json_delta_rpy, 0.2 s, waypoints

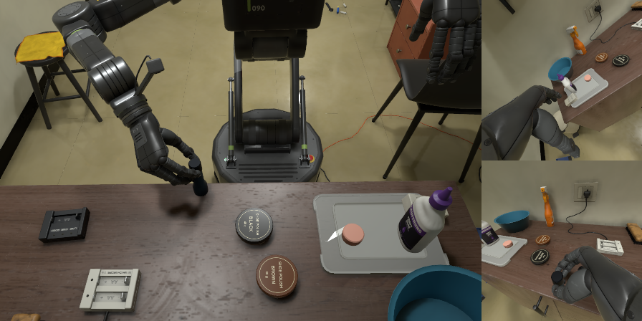R 614 -182 928, 0 65 -76, 100 0 0, 21, tips 15 25 125, 24 62 126, 6 60 126, -10 40 66, -21 39 59. L 500 243 1100, 0 0 -100, -100 0 0, 96, tips 15 12 123, 21 -106 124, 4 -106 125, -13 -107 122, -28 -104 102. Camera 1010 -56 1474, -60 -4 -80, -1 100 -4

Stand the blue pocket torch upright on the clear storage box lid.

{"right": {"position": {"x": -0.2, "y": 0.6, "z": 8.2}, "grip": 0.06, "thumb": {"thumb_x": 0.5, "thumb_y": 10.1, "thumb_z": -2.0}, "index": {"index_x": -1.0, "index_y": -6.5, "index_z": -1.0}, "middle": {"middle_x": 0.0, "middle_y": -2.0, "middle_z": -1.5}, "ring": {"ring_x": 0.0, "ring_y": 0.0, "ring_z": -2.0}, "little": {"little_x": 0.2, "little_y": 0.0, "little_z": -1.1}}, "left": {"position": {"x": 0.1, "y": 0.0, "z": 0.0}}}
